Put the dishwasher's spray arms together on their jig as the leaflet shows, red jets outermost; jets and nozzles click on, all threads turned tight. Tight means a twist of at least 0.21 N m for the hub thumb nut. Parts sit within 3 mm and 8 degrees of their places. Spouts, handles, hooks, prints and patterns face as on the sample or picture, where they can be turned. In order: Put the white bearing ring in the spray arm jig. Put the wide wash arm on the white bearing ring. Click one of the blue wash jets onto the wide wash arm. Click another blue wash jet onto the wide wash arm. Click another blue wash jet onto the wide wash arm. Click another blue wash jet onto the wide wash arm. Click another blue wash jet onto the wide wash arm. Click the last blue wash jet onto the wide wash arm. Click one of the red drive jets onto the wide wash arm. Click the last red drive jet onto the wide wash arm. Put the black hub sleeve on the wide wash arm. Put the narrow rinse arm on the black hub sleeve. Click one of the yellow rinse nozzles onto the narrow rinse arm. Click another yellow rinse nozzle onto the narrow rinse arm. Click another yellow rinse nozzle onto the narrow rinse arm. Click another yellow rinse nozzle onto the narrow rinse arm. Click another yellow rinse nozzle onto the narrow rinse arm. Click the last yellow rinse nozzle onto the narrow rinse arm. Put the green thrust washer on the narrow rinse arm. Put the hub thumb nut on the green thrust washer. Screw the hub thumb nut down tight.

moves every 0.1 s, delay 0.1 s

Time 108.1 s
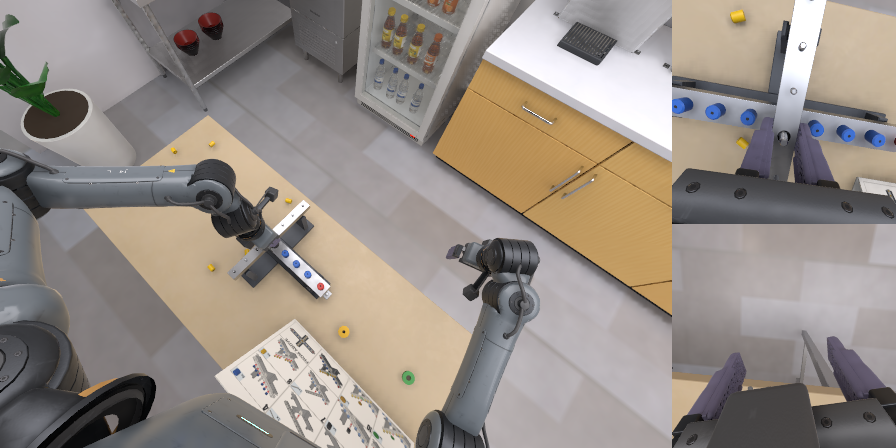C569 R588685293509598518590500456094e548650203 L456684310511599513574500433026e378592299 E526569

L500507500
hold
hold
hold
L500500500500501500512
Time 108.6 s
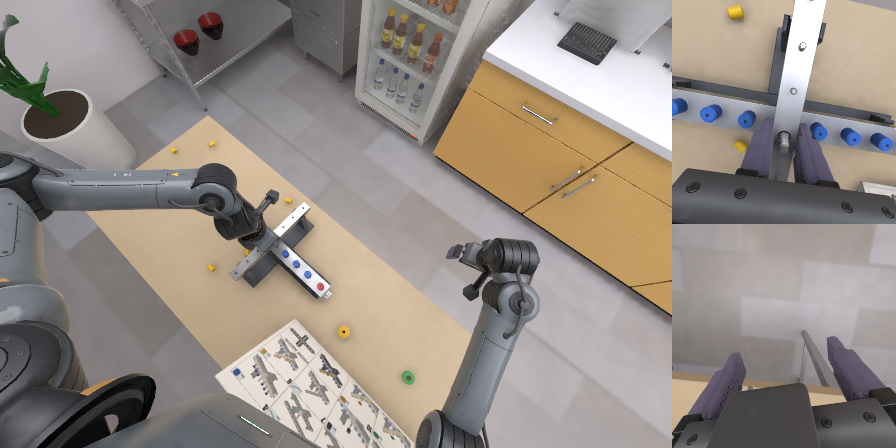C569 R588685293509598518590500456094e548650202 L456686310511599513574500433026e378593299 E526569

hold
hold
hold
hold
hold
L500494500
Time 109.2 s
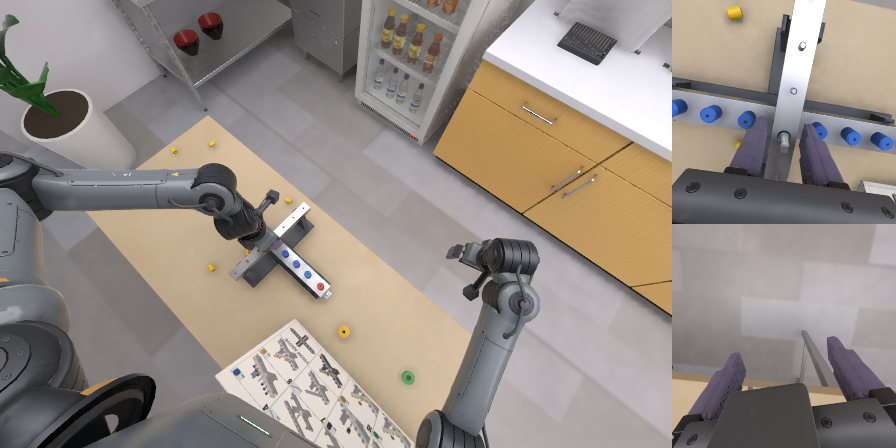C569 R588685293509598519590500456094e548650202 L456686310511599512574500432038e378593299 E526569

L500482500
L500474500
L500472501
L496477499500496500496
L490488497500490500500
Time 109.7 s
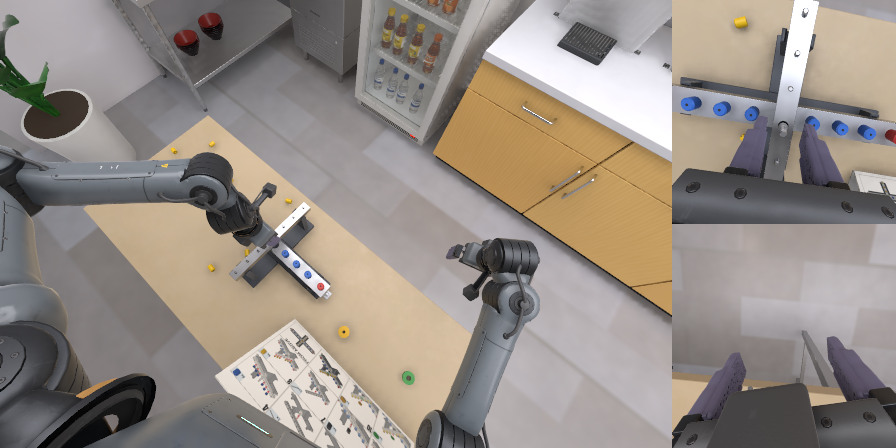C569 R588685293509598519590500456094e548650202 L456675310512598513574500433038e377588299 E526569

L481496494500483500500
L473501491499475500500
L467504490499470501500
L465507489499469501500
L466508489500468500500
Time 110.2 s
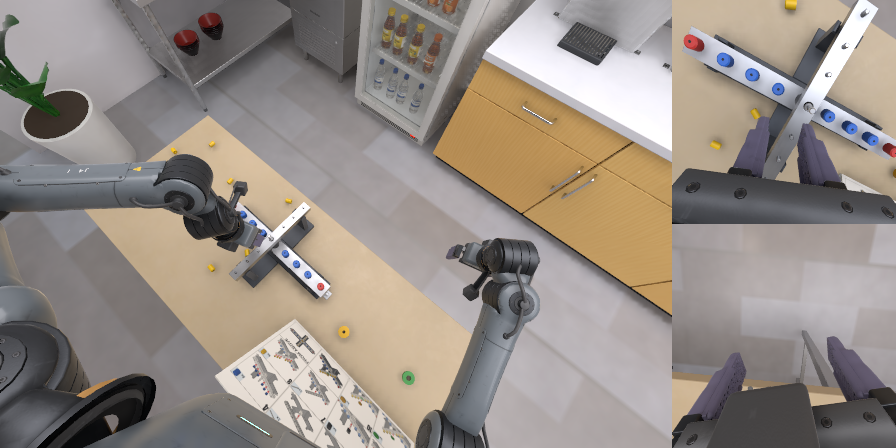C569 R588685293509598519590500456094e548650203 L443674306505599515595500470034e368583292 E526569

L466510489499468500500
L465512489499468500500
L466514489499468500500
L466517488499469500500
L467521489500469500500
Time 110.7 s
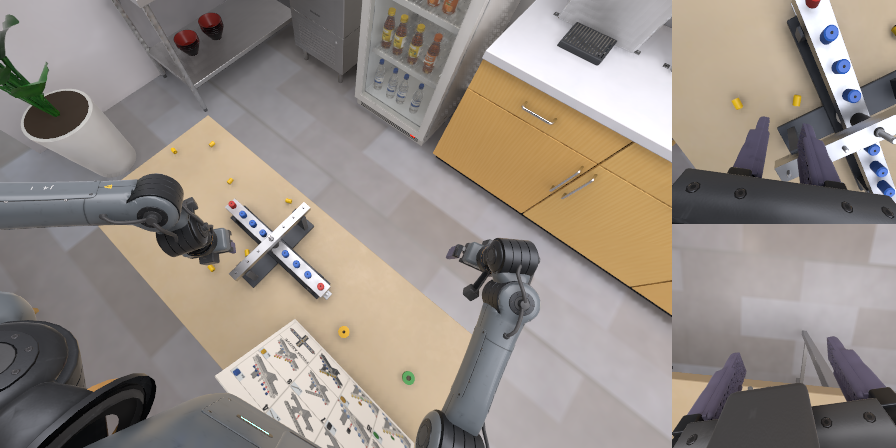C569 R588685293509598519590500456094e548650202 L424681300496599514595500531034e360577283 E526569

L468527489500471500500
L471533490500473500500
L478535492500479500500
L488531495500489499500
L496521498500496500500
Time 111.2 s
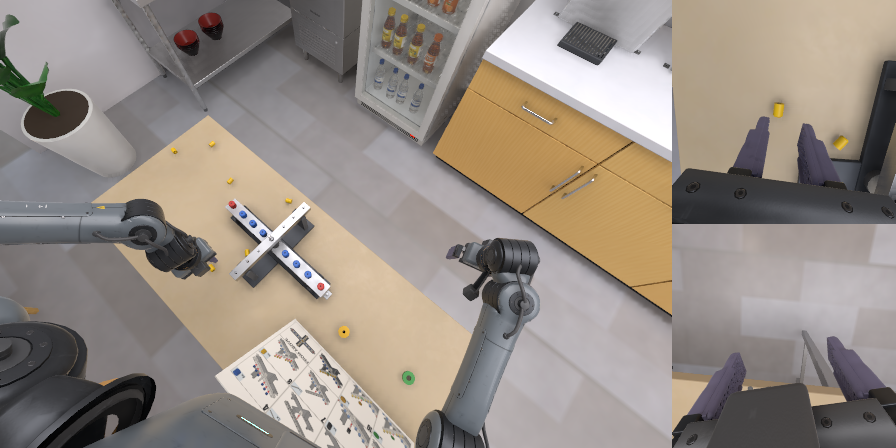C569 R588685293509598518590500456094e548650203 L409698295490599510570500571034e359578281 E526569

L499509499
hold
hold
hold
hold
L501508501
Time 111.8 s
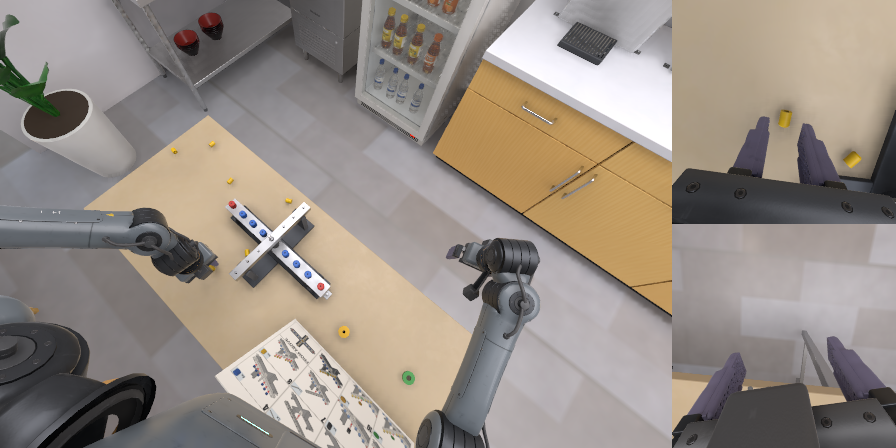C569 R588685293509598518590500456094e548650202 L408702295489599510569500573034e360580281 E526569

L501516501500501499500
L501519500
L500517499500501500466
L500510499e505505505
hold
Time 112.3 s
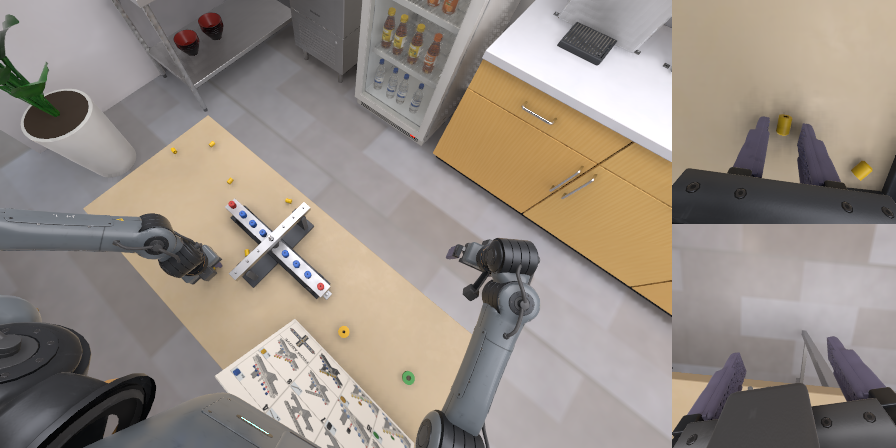C569 R588685293509598518590500456094e548650202 L408710294490599510570500572034e362585283 E526569

hold
hold
hold
hold
hold
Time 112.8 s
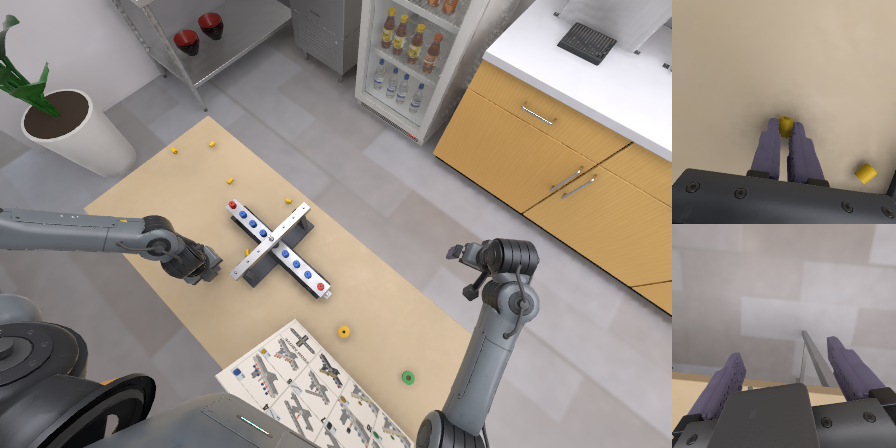C569 R588686293509598518590500455094e548650202 L408710295490599510570500572014e362585284 E526569

L500498500499500499500
L503486499496500497500
L507473498493500493500
L513466496486499485500
L519465493479499479500
L522467492476500475500
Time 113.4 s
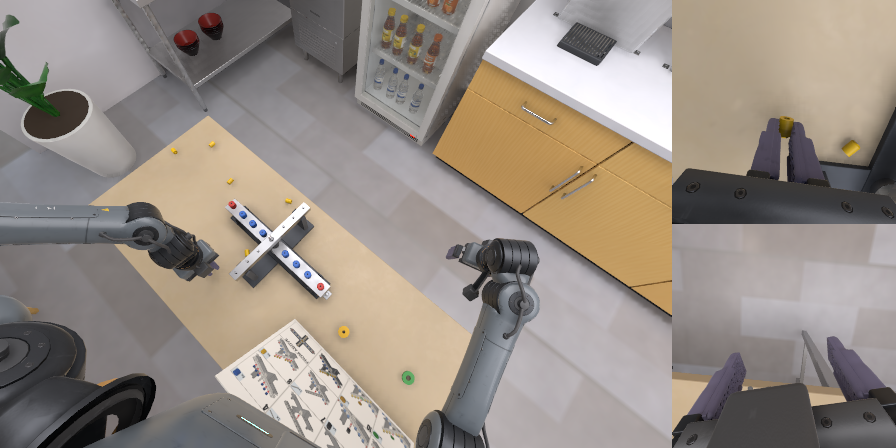C569 R588686293509598519590500456094e548650202 L413698293507600494569500572014e358574279 E526569

L524470492475499474500
L524473492475499473500
L523475493475499473500
L522476494475499473500
L522478494475499473500
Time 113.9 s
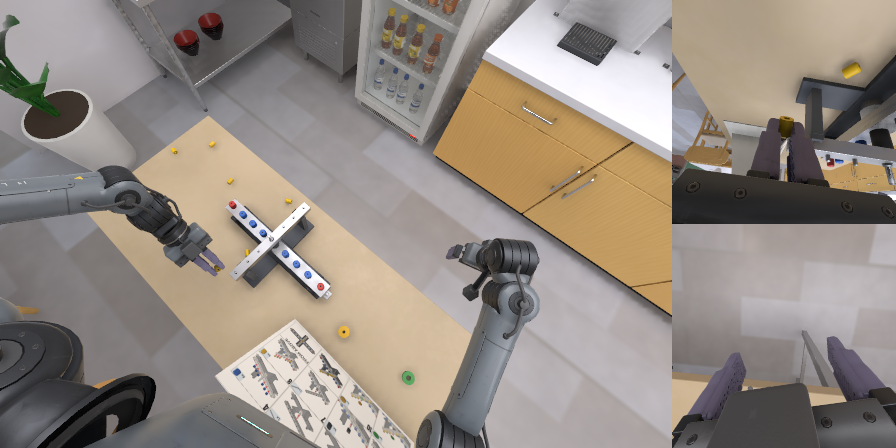C569 R588686293509598519590500456094e548650202 L425682289551572452568500573014e359577282 E526569

L521481494476499473500
L520484494477500474500
L516492496481500479500
L512499499486499485500
L506501499493500493500
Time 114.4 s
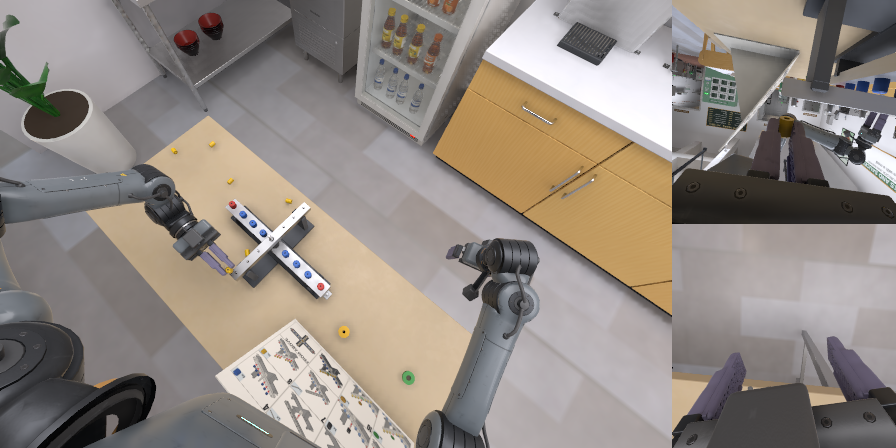C569 R588686293509598518590500455094e548650202 L435675286573519434567500574014e372594292 E526569

L502501500498500498500
L499501500
hold
hold
hold
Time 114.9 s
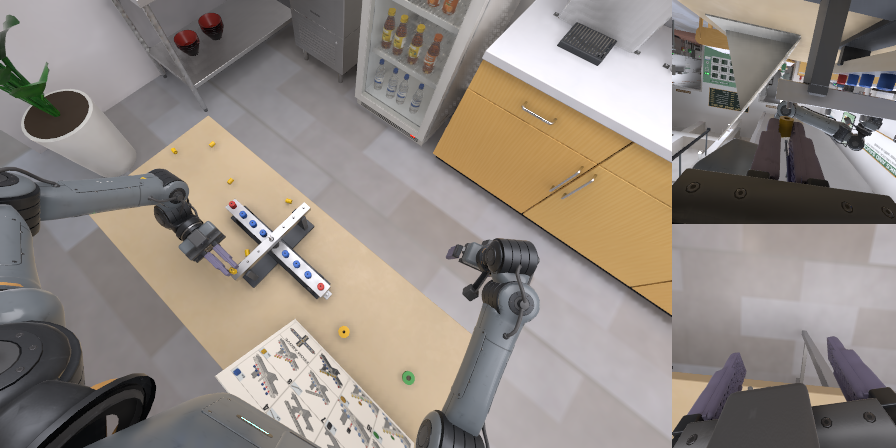C569 R588686293509598518590500455094e548650202 L436675286573514434567500574014e374595293 E526569

hold
L501501501
L502503501
L502504501
L501505501
L501505501
L500505500
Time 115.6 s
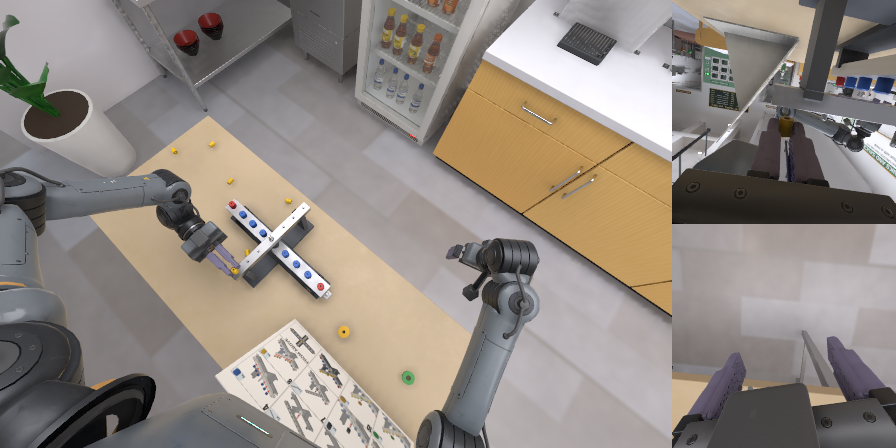C569 R588686293509598519590500455094e548650202 L436677287573514434567500574014e376597294 E526569

L500505500
L500504500
hold
hold
L500507499
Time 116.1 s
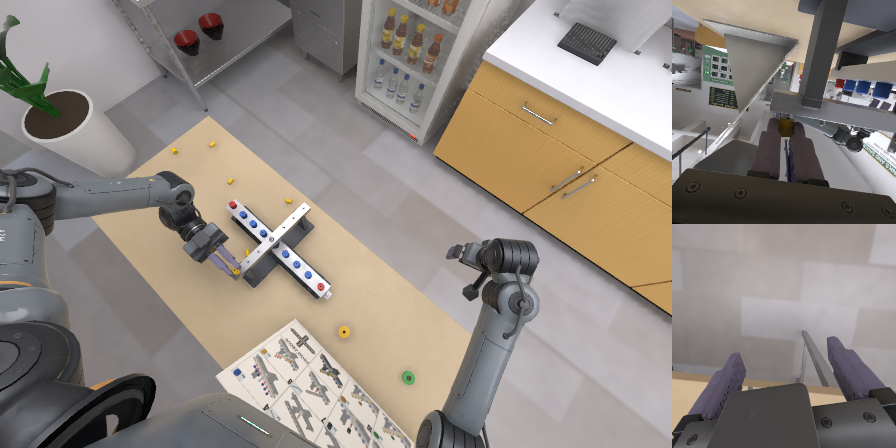C569 R588686293509598519590500455094e548650202 L436678287574513433567500574014e377598295 E526569

L500511499
L500514498
L500517498
L500515499
hold
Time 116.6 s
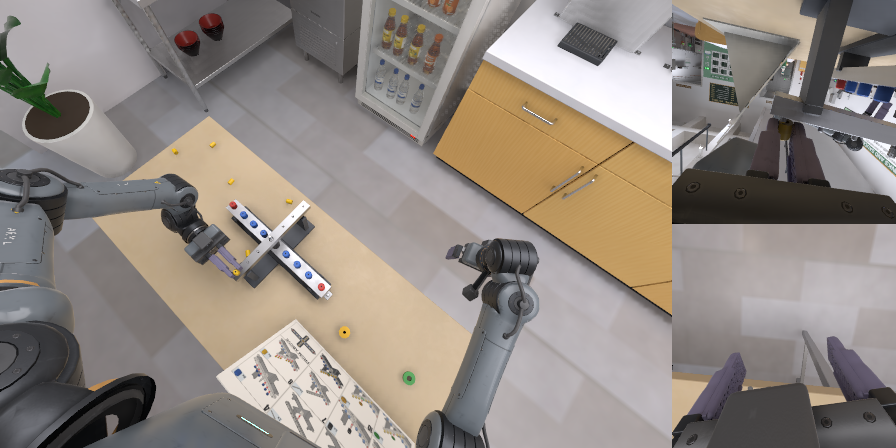C569 R588686293509598519590500455094e548650202 L437680286574510433567501574015e380600296 E526569

hold
L500503501
L500496502
L500490502
L499486502
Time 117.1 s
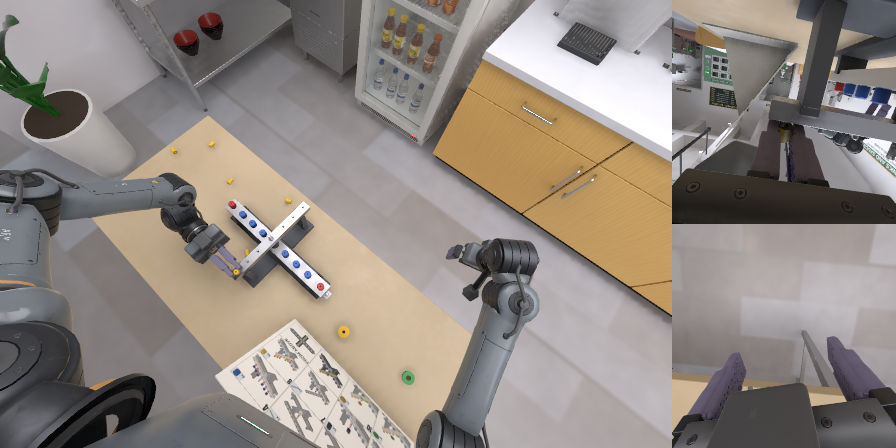C569 R588686293509598518590500455094e548650202 L437679287573513433567500574014e376597294 E526569

L499490501
hold
L501500499
hold
hold
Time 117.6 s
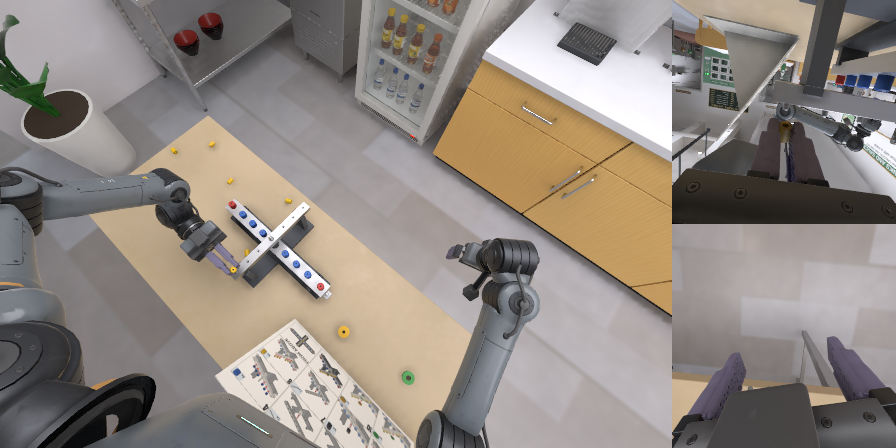C569 R588685293509598519590500456094e548650202 L436675287573514434567500574014e374596294 E526569

hold
L495499500505501506500
L489500501511501512500
L480509503518501519500
L476520505523501525500
L475527506525500527500
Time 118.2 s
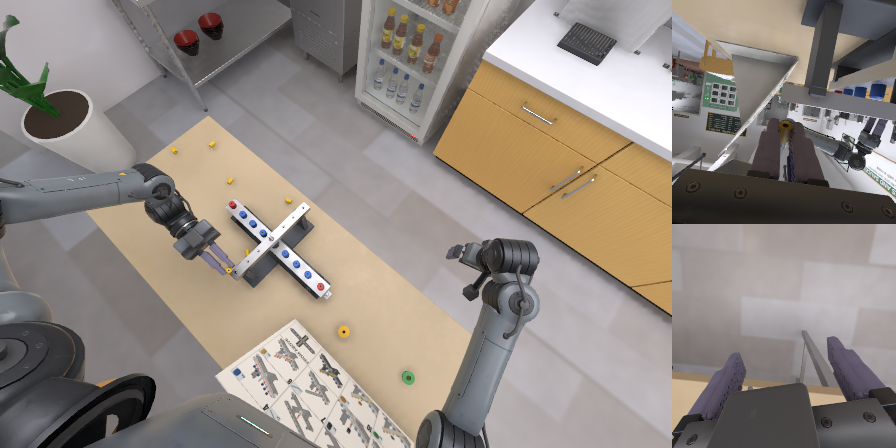C569 R588686293509598519590500456094e548650202 L430678287566543438569500573014e363584285 E526569

L474530506525500527500
L472532507525501527500
L472533508525501526500
L473535508524501525500
L476535507521501523500
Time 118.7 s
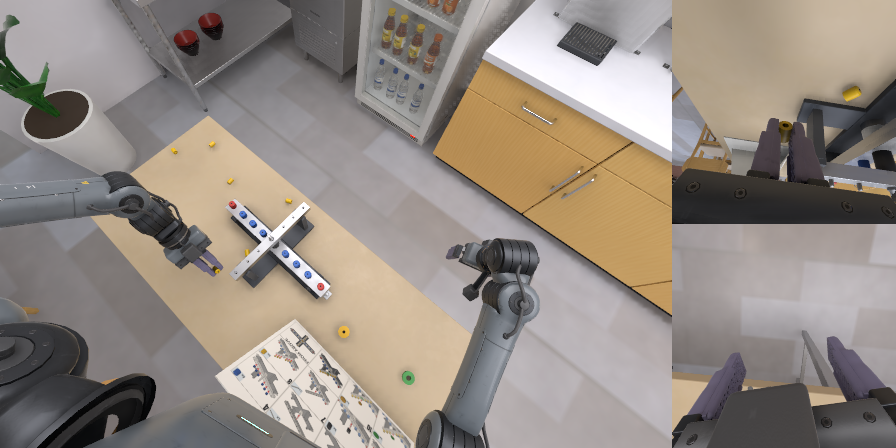C569 R588686293509598519590500456094e548650202 L416695291531590470569500572014e358575280 E526569

L484529505514501515500
L492523502507501507500
L497518501
L500514500
L499508499
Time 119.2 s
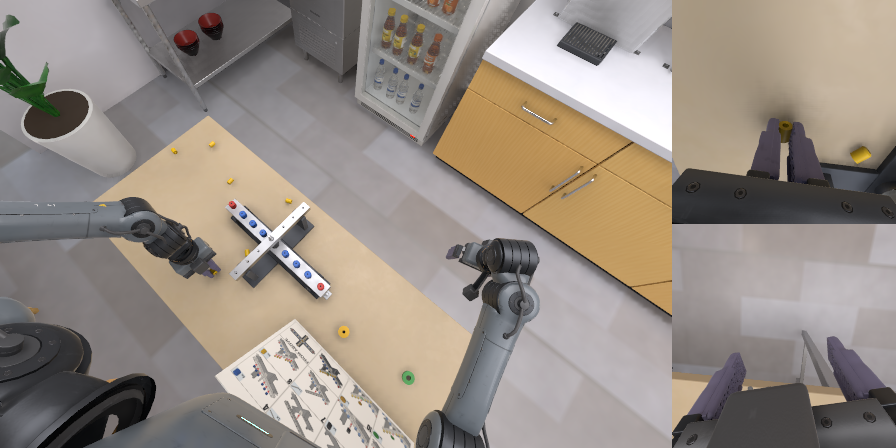C569 R588686293509598518590500455094e548650202 L410709293513598487570500571014e360582281 E526569

hold
L500501500
hold
L500501500500500500520
hold
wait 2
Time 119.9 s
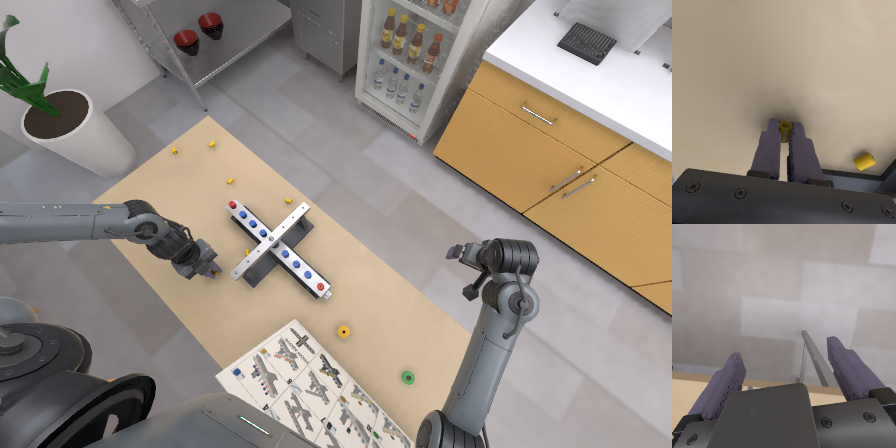C569 R588686293509598518590500456094e548650202 L410710293513598487570500571017e360582281 E526569

hold
hold
L500498500501500501500
L501488499506500507500
L502479498512500513500
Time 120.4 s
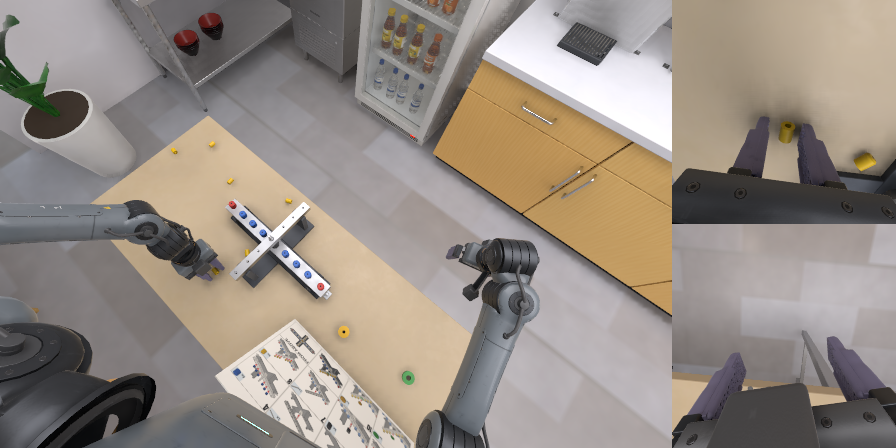C569 R588686293509598519590500456094e548650202 L410708293509599491570500571034e360581281 E526569

L502481498515500515500
L502488499513500514500
L502494499508500508500
hold
hold
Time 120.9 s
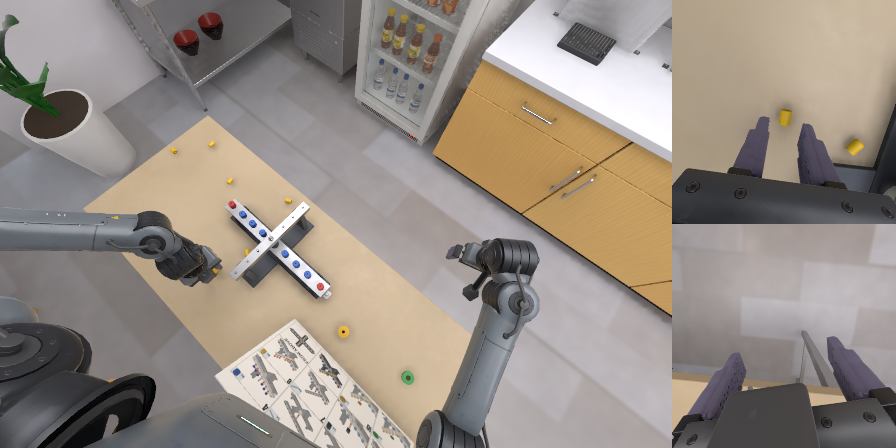C569 R588686293509598518590500456094e548650202 L411702292490599510570500571034e360582282 E526569

hold
hold
L501509501500499500500
L502517501
L502519500500499500500
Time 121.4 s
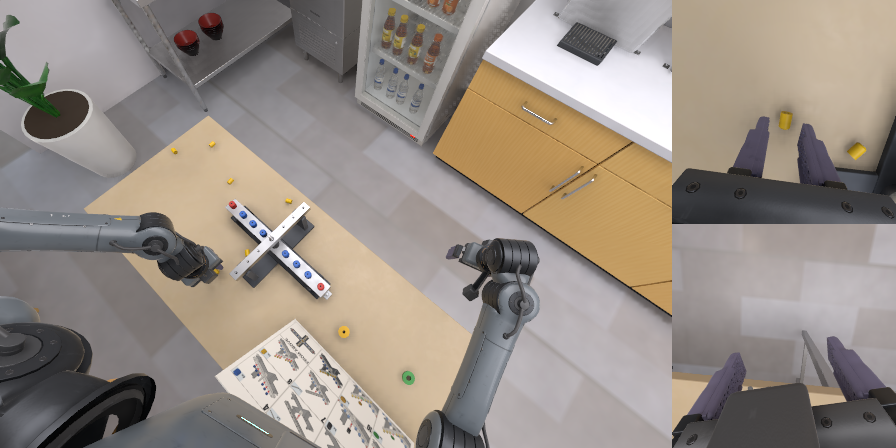C569 R588686293509598519590500456094e548650202 L411706292490599510569500572034e361585282 E526569

L501516500500499500466
L500509500
L500503500
hold
hold
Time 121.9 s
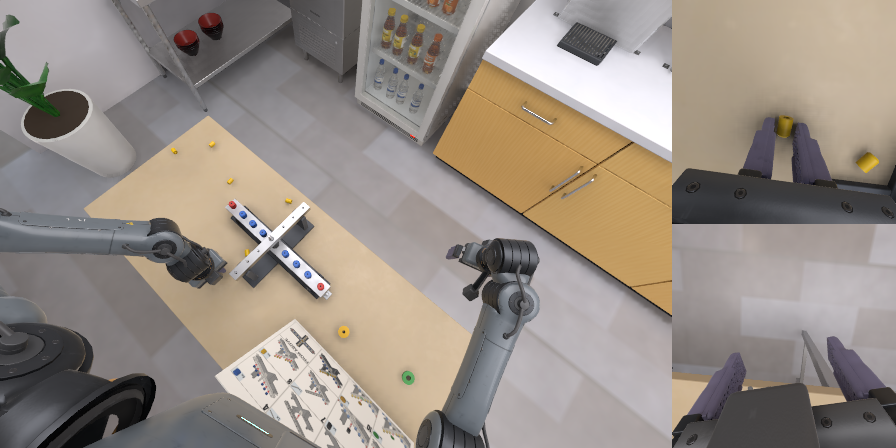C569 R588686293509598518590500456094e548650202 L412710292490599509569500573014e363588283 E526569

hold
L500498500
L500488500
L501476500499500499500
L505466498493500493500
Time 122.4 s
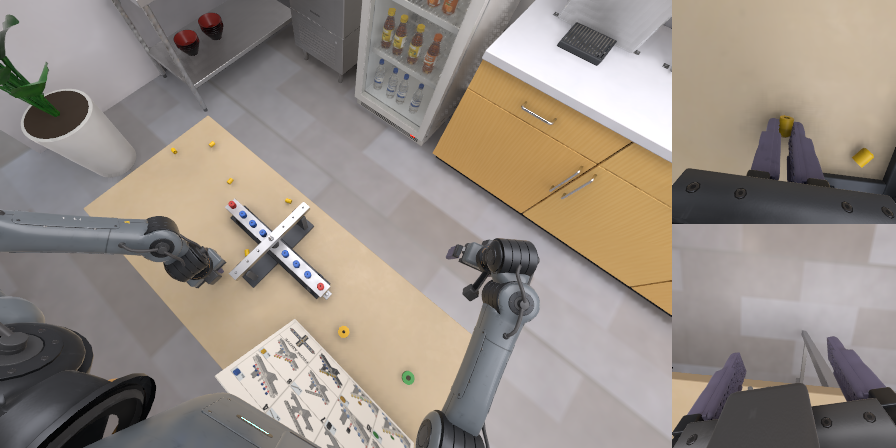C569 R588686293509598518590500456094e548650202 L412705292491599509569500573014e361584282 E526569

L511462496486500486500
L515466495481500480500
L519472494478500477500
L520476494477500475500
L520477495476499475500
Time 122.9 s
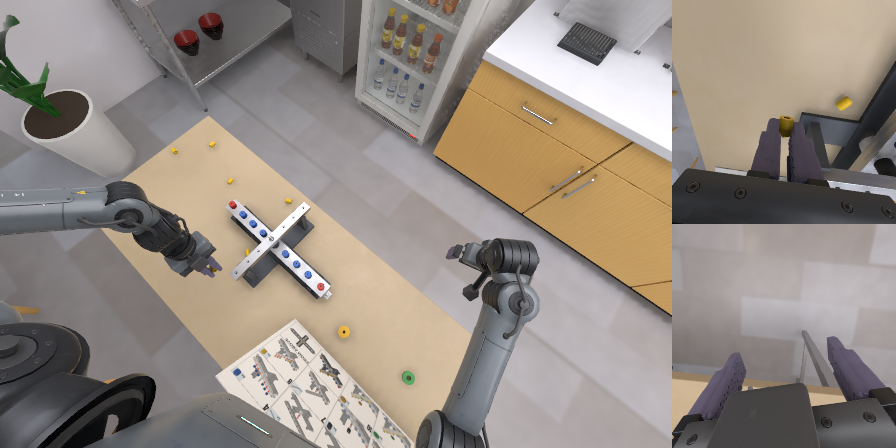C569 R588686293509598519590500456094e548650202 L420687289526593475569500573014e357571278 E526569

L519479495477499475500
L519481496477500475500
L519483496477500475500
L518484496477499475500
L517486496477499475500
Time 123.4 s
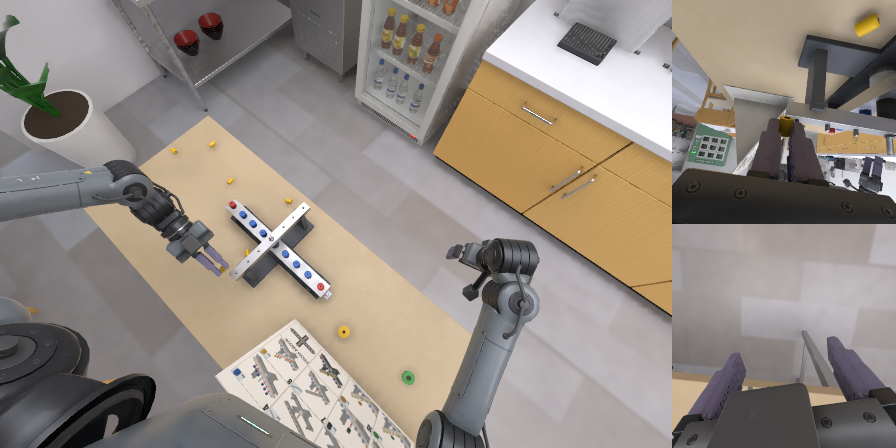C569 R588686293509598519590500455094e548650202 L430677287562552442568500573014e361581283 E526569

L515489496478500476500
L513495498483500481500e529534523
L510501499488500487500e529524521
L504502500494500493500e519514513
L501501500e506504504
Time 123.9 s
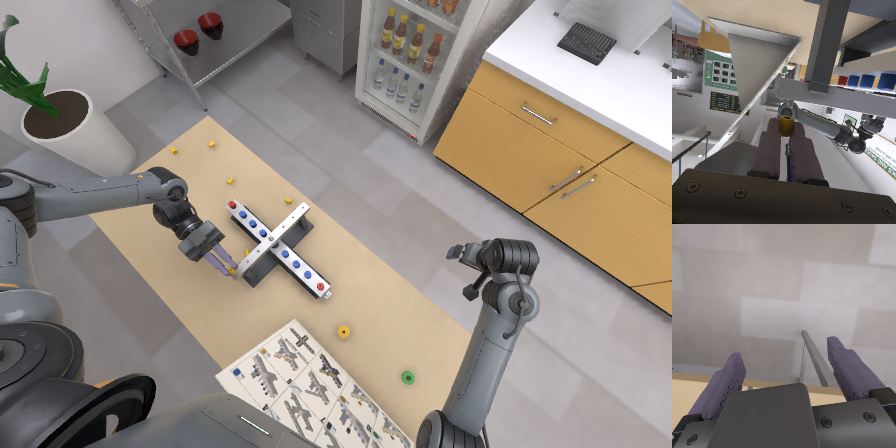C569 R588685293509598518590500455094e548650202 L436675286573514433568500574014e374596293 E526569

Le500499500
hold
hold
hold
hold
L499504501
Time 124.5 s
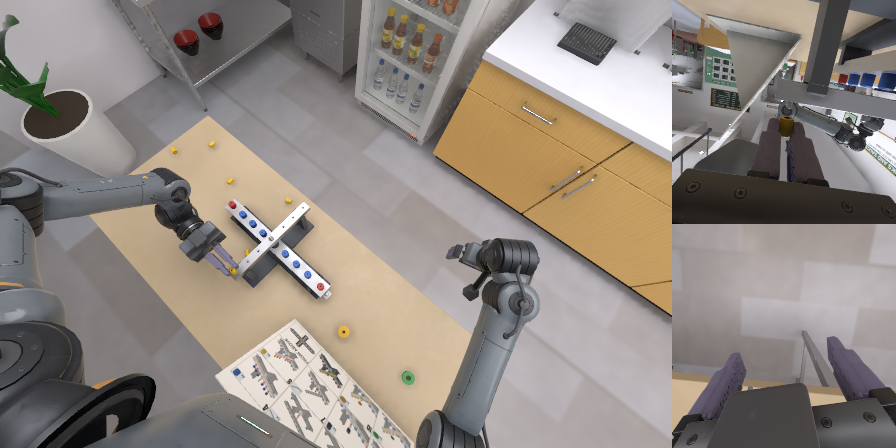C569 R588685293509598519590500456094e548650202 L436675286573514433568500574014e374596293 E526569

L499507501
L500507500
L500506500
L500505500
L500503500
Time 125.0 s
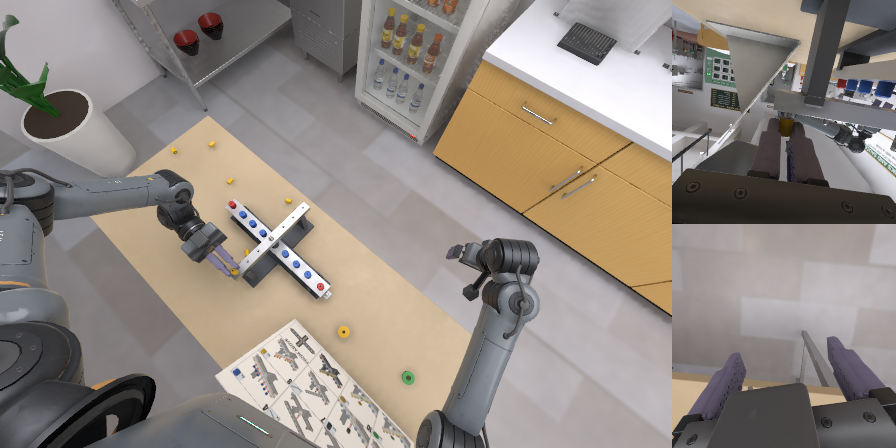C569 R588685293509598518590500456094e548650202 L436678286573513433568500574014e377598295 E526569

hold
L501503500
hold
hold
L500507499
L500511498
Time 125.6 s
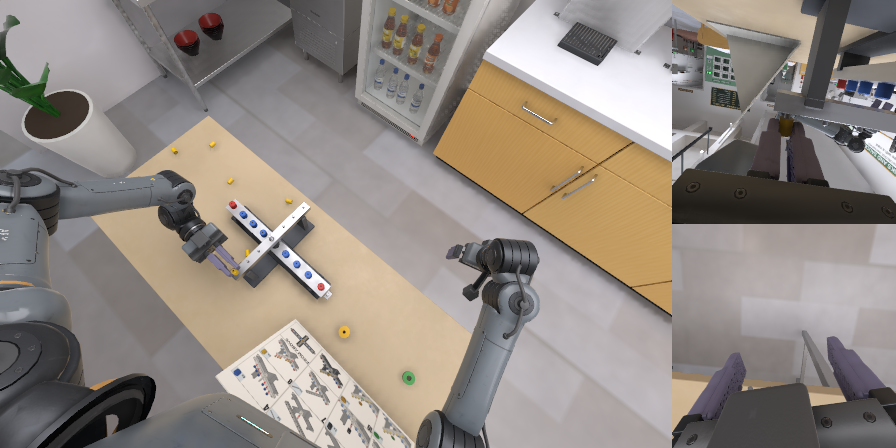C569 R588686293509598519590500455094e548650202 L436678286573513433568500574014e378599296 E526569

L501513497501499501500
L500512497
L500510497
hold
L501510497502501503500
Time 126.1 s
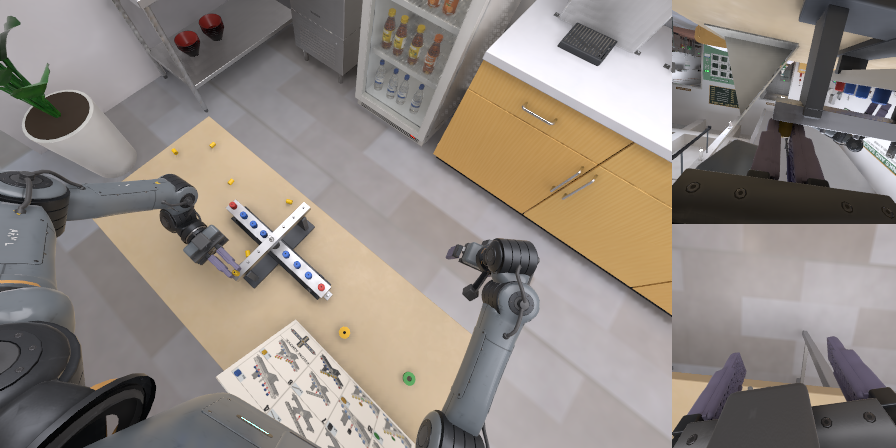C569 R587686294509598519590500456094e548650202 L435680286574511434567499574014e380601296 E526569

hold
hold
L501505498
L501502499502500503513
L501501500
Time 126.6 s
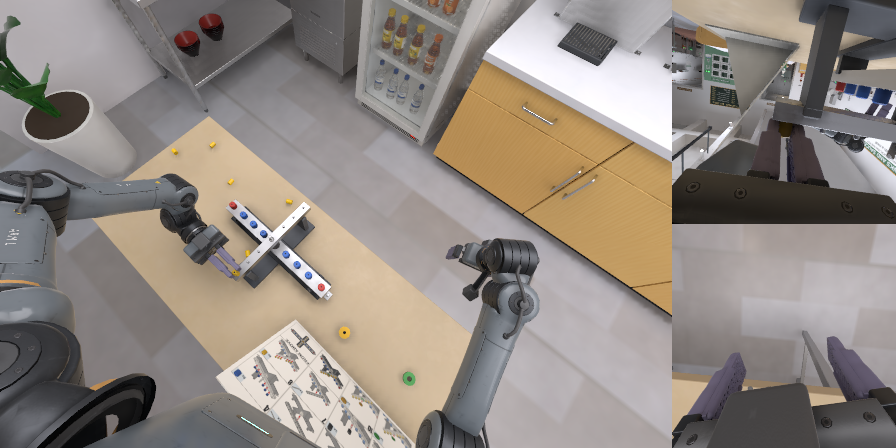C569 R588686293509598519590500455094e548651202 L436680286573513433567500574014e378600295 E526569

hold
hold
hold
hold
L499498500
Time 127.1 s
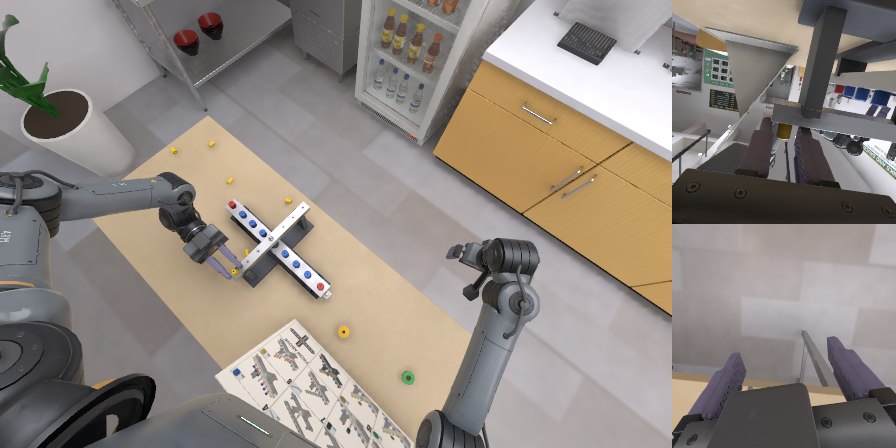C569 R588685293509598519590500456094e548650202 L436680286573514433567500574027e377599295 E526569

L500487500501501501500
L500478502503502503507
L498483507510506510500
L497493512517511517500
L498501516522514520500
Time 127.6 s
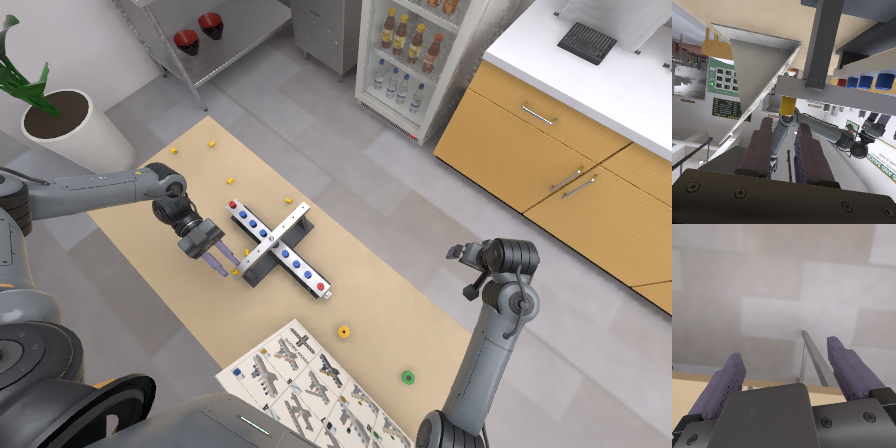C569 R588685293509598518590500456094e548650203 L435673288566529431572500569028e370589292 E526569

L497508518525515520500
L496514519528515519500
L496517520529515518500
L496521522530515517500
L496526523530515515500
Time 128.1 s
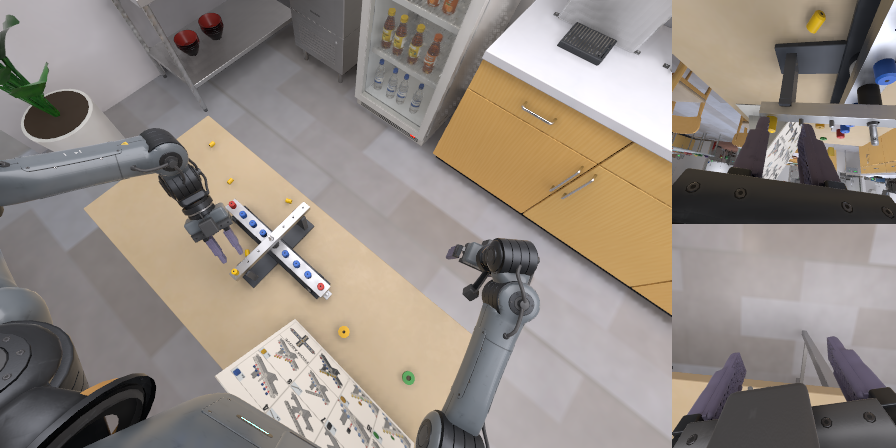C569 R588685293509598518590500456094e548650202 L433679299528580447589499546034e369584293 E526569

L497534522530514512500
L498541520528513510500
L498540513519509507500
L499534507510504503500
L499520503
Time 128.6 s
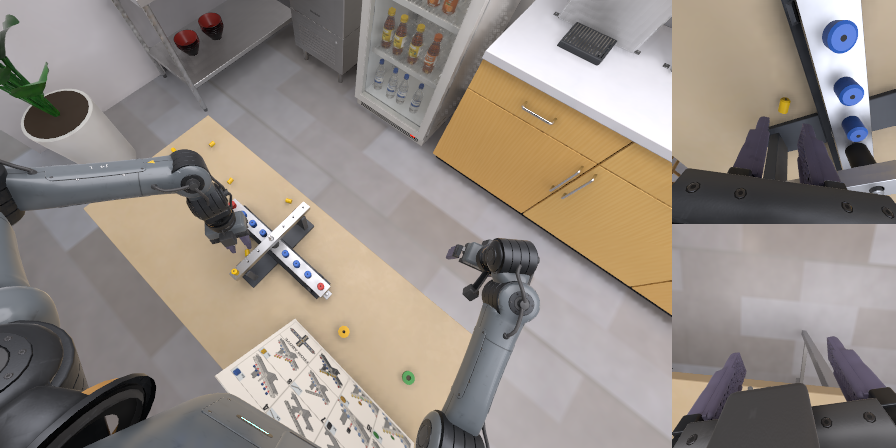C569 R588685293509598518590500455094e548650202 L432699309504599485597500525034e373591295 E526569

L499507501
Le501497502
hold
hold
L500500499
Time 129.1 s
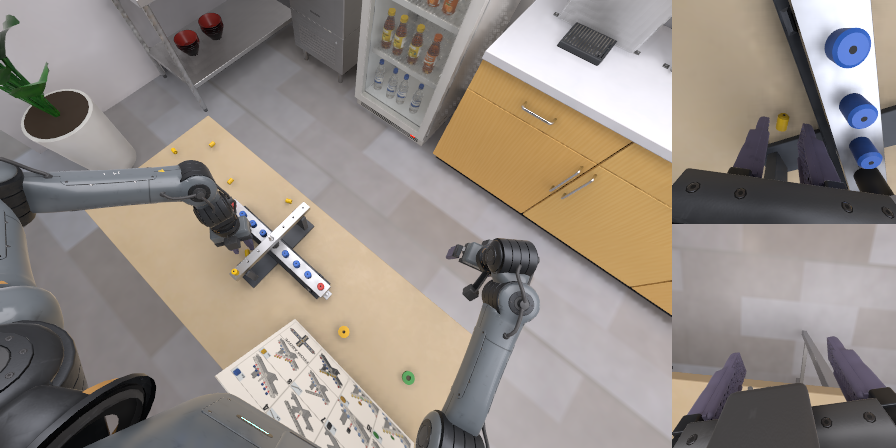C569 R588686293509598519590500456094e548650202 L432702309504599487597500525034e374591295 E526569

L500501499
L500508500
L500515500
L500518500
L499517500500500500466
L499510500
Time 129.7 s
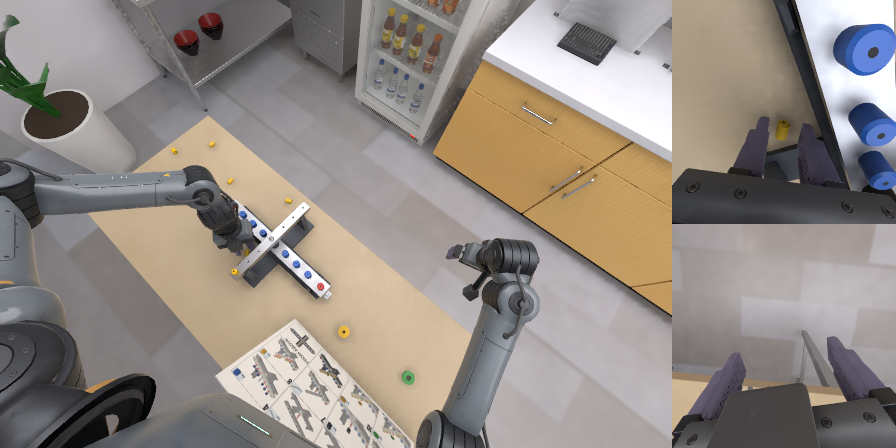C569 R588686293509598518590500455094e548650202 L432708309504599486597500525034e376594296 E526569

hold
hold
L500500500
hold
L500498500500501500500
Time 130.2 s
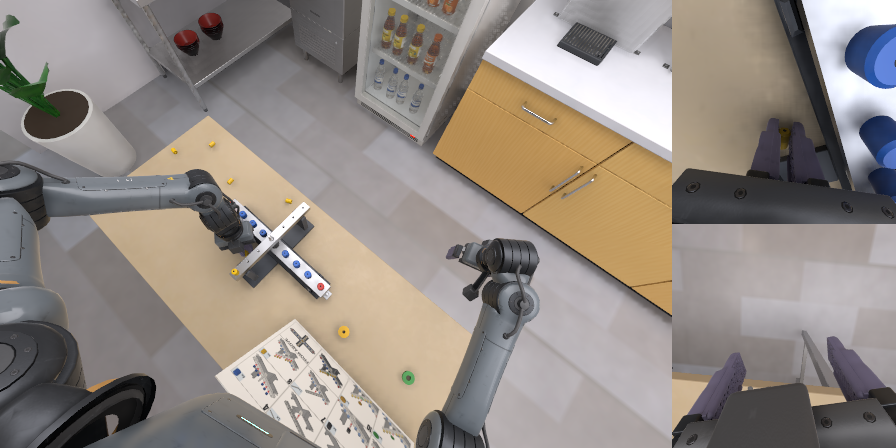C569 R588686293509598518590500456094e548650202 L432710309504599487597500525014e376595296 E526569

L500486500500504500500
L501472499500509500500
L502466499500520500500
L503466498500530501500
L504471497500534501500
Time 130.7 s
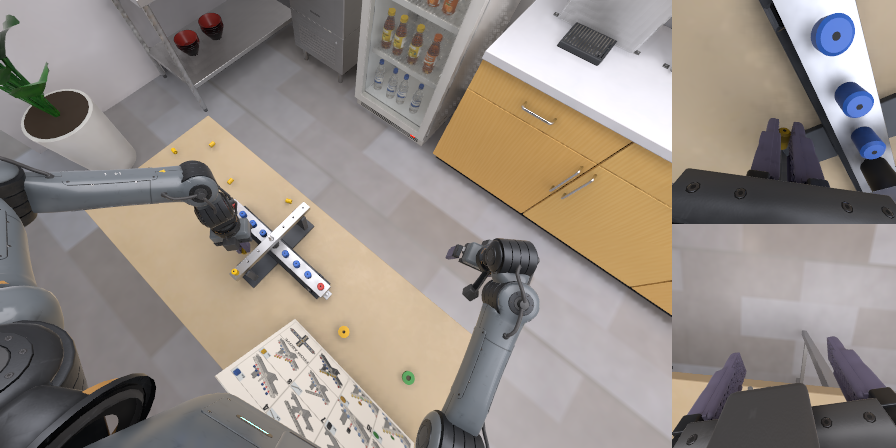C569 R588686293509598519590500456094e548650202 L433698308501599487600500502014e374589296 E526569

L504477497500535500500
L504482497501535499500
L504484498503535498500
L505487499507533495500
L506489500510532491500
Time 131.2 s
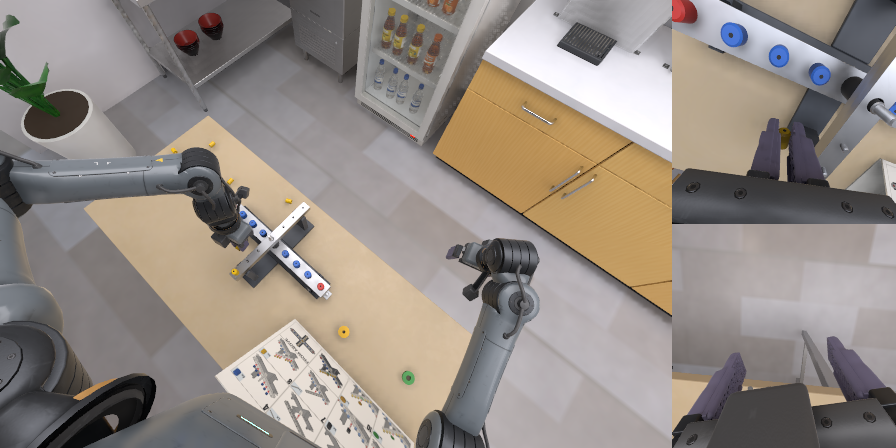C569 R588686293509598519590500455094e548650202 L435686307495600493580500439014e373586296 E526569

L508490499511530487500
L509491499511529484500
L510492498511528480500
L510492497509526477500
L510492497507524475500
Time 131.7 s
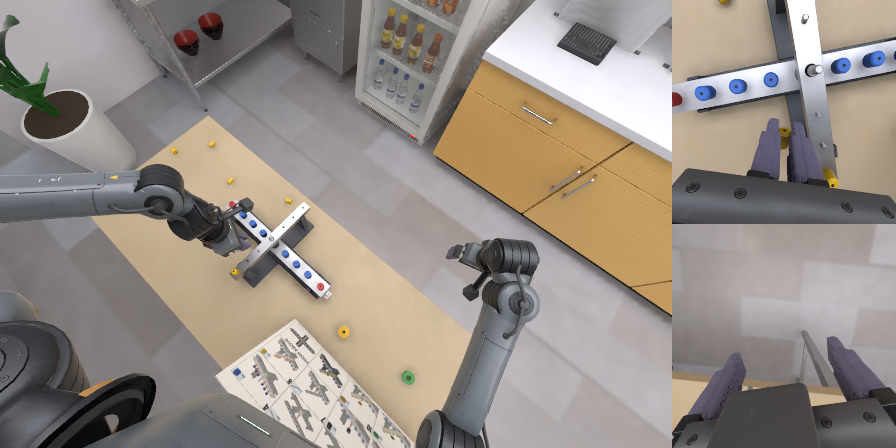C569 R588686293509598519590500456094e548650202 L440681306525596509535499406014e359574281 E526569

L511492498506523473500
L511492497504522471500
L510492495502520469500
L509492494499518468500
L509492494497515468500
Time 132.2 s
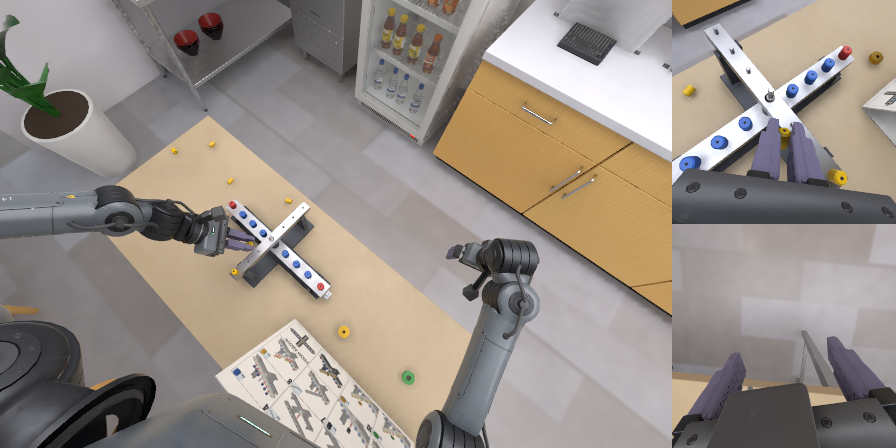C569 R588686293509598519590500456094e548650202 L445677304572569495494500400014e356571276 E526569

L509493495495511467500
L507495495494506467500
L505499496495503472500
L503503496496501480500e515533511
L502503498497500490500e510519507
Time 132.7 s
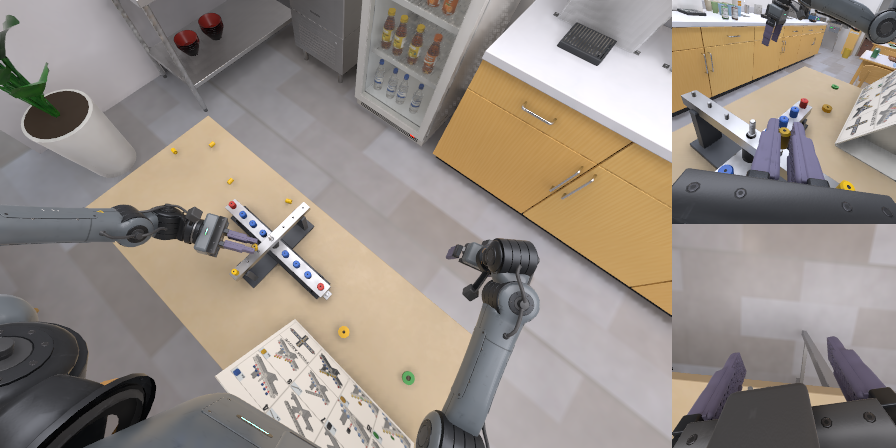C569 R588686293509598518590500455094e548650202 L449675301596519479478500402014e363588284 E526569

hold
hold
L500500500500500500500
hold
L500500500
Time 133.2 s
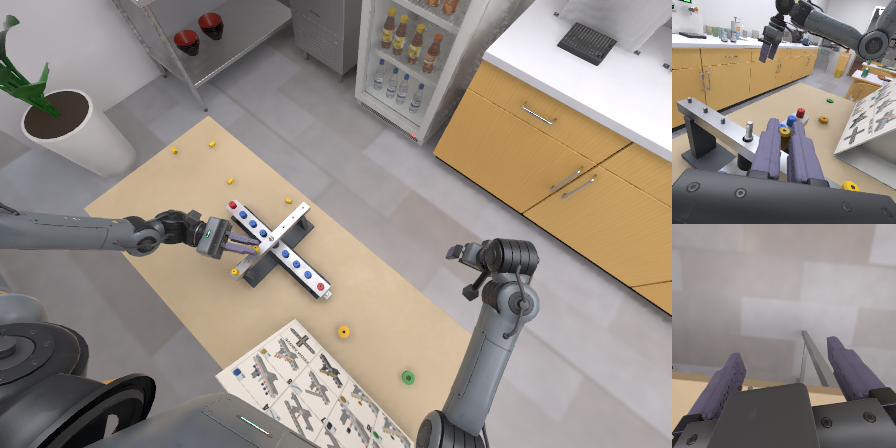C569 R588686293509598518590500455094e548650202 L449675301597514479478500402014e364589284 E526569

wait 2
L499503501
L498507501
L499508500
L500506500
L500504501
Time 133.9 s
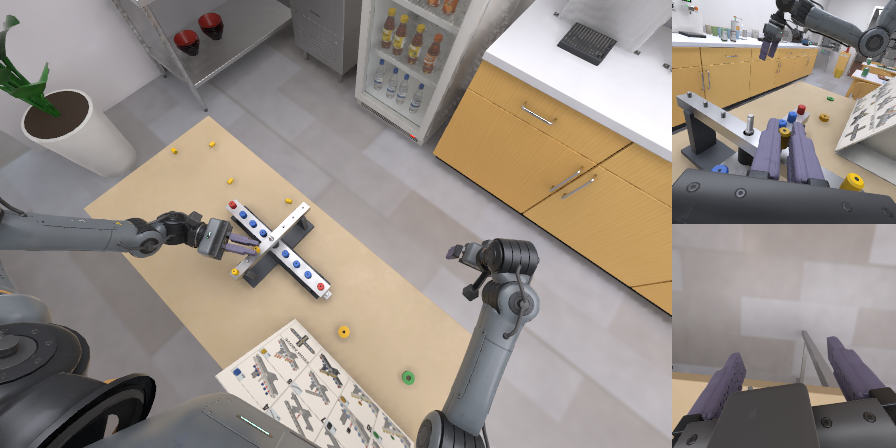C569 R588686293509598518590500455094e548650202 L449678301597514479478500402014e365592285 E526569

L499504501
hold
hold
L500506499
L499510498
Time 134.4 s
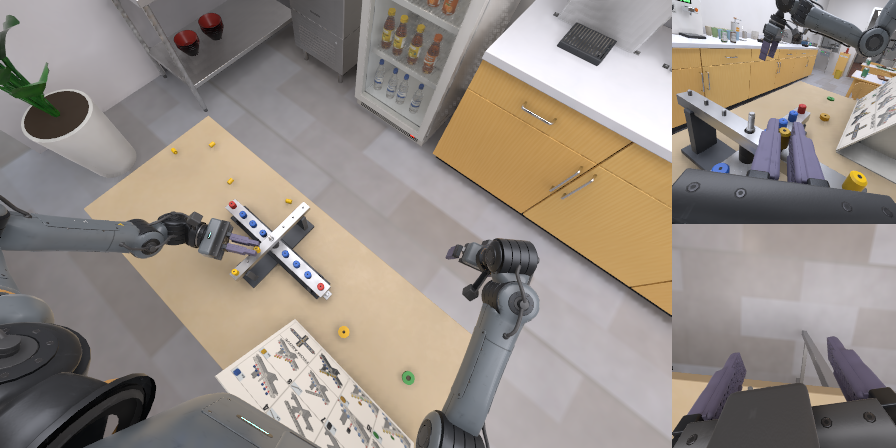C569 R588686293509598519590500456094e548650202 L449679301597513478478500402014e366593285 E526569

L499513498
L499514498
L499514497
hold
hold
